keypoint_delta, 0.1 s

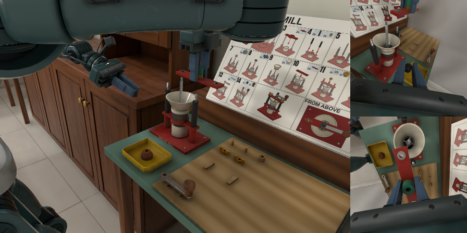R 71 218 655, 1 100 -1, 73 0 68, 27. L -116 287 702, 82 42 -38, -42 -1 -91, 17. Base. Camera 466, 2 47 88, 100 -3 0

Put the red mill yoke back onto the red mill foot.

R477498541519500521480500484 L500500500506500515493500485 B500500500
